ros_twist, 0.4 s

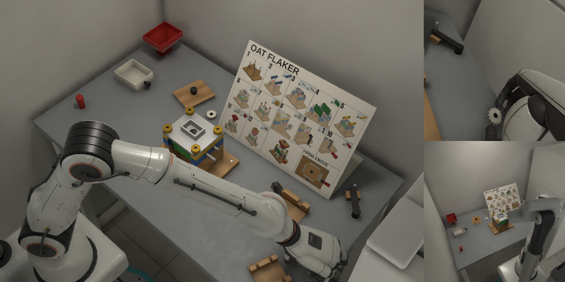R 481 -509 849, 0 0 -100, 52 -85 0, 26, tips 24 33 154, 24 99 156, 9 62 105, -14 57 94, -30 56 85. Base. Camera -110 -724 2101, 45 43 -78, 67 -74 -2

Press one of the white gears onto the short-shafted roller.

twist: {linear: {x: 0.000, y: 0.000, z: -0.006}, angular: {x: 0.00, y: 0.00, z: 0.00}}
gripper: {position: 0.026}
thumb: {thumb_x: 0.000, thumb_y: 0.000, thumb_z: 0.000}
index: {index_x: 0.000, index_y: 0.000, index_z: 0.000}
middle: {middle_x: 0.000, middle_y: 0.000, middle_z: 0.000}
ring: {ring_x: 0.000, ring_y: 0.000, ring_z: 0.000}
little: {little_x: 0.000, little_y: 0.000, little_z: 0.000}
cmd_vel: {linear: {x: 0.000, y: 0.000}, angular: {z: 0.000}}
